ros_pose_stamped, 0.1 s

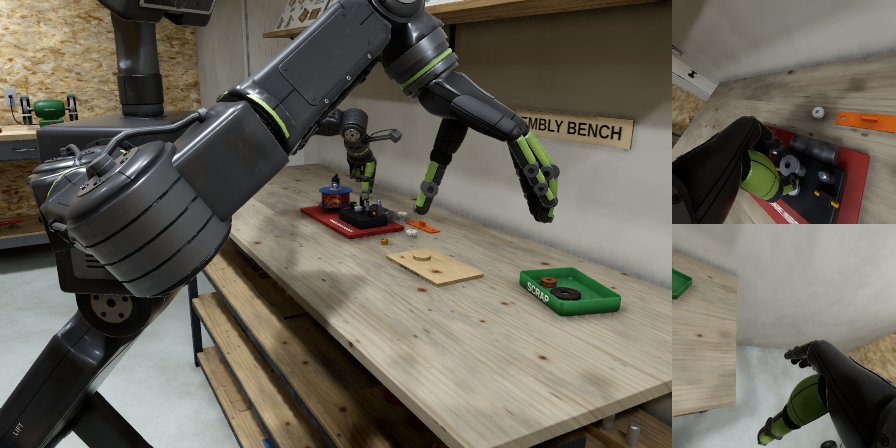R 501 -246 293, 0 0 -100, 100 0 0, 96, tips 15 -12 123, 21 106 124, 4 106 125, -13 107 122, -28 104 102. L 316 665 96, 0 0 -100, -11 -99 0, 15, tips 16 -25 124, 16 -64 126, 7 -45 63, -10 -43 56, -22 -41 51. Base. Camera 428 -825 435, -13 95 -27, 99 13 -1
right_pose: {position: {x: 0.5007, y: -0.2465, z: 0.2933}, orientation: {x: -0.707, y: -0.707, z: 0.001, w: 0.001}}
right_gripper: {position: 0.0960}
right_thumb: {thumb_x: 0.0150, thumb_y: -0.0121, thumb_z: 0.1231}
right_index: {index_x: 0.0211, index_y: 0.1057, index_z: 0.1242}
right_middle: {middle_x: 0.0040, middle_y: 0.1063, middle_z: 0.1253}
right_ring: {ring_x: -0.0125, ring_y: 0.1067, ring_z: 0.1216}
right_little: {little_x: -0.0281, little_y: 0.1044, little_z: 0.1022}
left_pose: {position: {x: 0.3157, y: 0.6654, z: 0.0959}, orientation: {x: -0.998, y: 0.056, z: 0.000, w: 0.002}}
left_gripper: {position: 0.0148}
left_thumb: {thumb_x: 0.0158, thumb_y: -0.0247, thumb_z: 0.1240}
left_index: {index_x: 0.0155, index_y: -0.0638, index_z: 0.1259}
left_middle: {middle_x: 0.0067, middle_y: -0.0453, middle_z: 0.0625}
left_ring: {ring_x: -0.0100, ring_y: -0.0434, ring_z: 0.0557}
left_little: {little_x: -0.0218, little_y: -0.0415, little_z: 0.0511}
base: {forward: 0.0000, left: 0.0000, turn_left: 0.000}

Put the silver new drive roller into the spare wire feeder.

right_pose: {position: {x: 0.5006, y: -0.2466, z: 0.2933}, orientation: {x: -0.707, y: -0.707, z: 0.001, w: 0.001}}
right_thumb: {thumb_x: 0.0149, thumb_y: -0.0120, thumb_z: 0.1231}
left_pose: {position: {x: 0.3153, y: 0.6649, z: 0.0903}, orientation: {x: -0.998, y: 0.056, z: 0.000, w: 0.002}}
left_gripper: {position: 0.0000}
left_thumb: {thumb_x: 0.0171, thumb_y: -0.0366, thumb_z: 0.1212}
left_index: {index_x: 0.0172, index_y: -0.0514, index_z: 0.1225}
left_middle: {middle_x: 0.0066, middle_y: -0.0445, middle_z: 0.0633}
left_ring: {ring_x: -0.0102, ring_y: -0.0437, ring_z: 0.0555}
left_little: {little_x: -0.0211, little_y: -0.0406, little_z: 0.0518}
base: {forward: 0.0001, left: -0.0001, turn_left: 0.000}
